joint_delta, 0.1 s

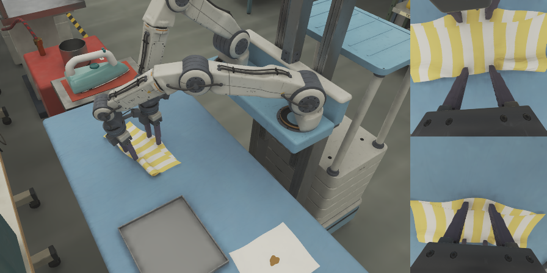R joints -6 40 121 0 19 -8, 641 -149 854, -1 0 -100, -23 97 0, 43. L joints -30 71 47 9 70 39, 746 -125 855, -20 -5 -98, -23 97 0, 44. Torso joints 731. Camera 970 710 1745, -39 -60 -70, -84 54 0

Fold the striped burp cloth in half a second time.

R499505500500495500500 L499504503501493504500
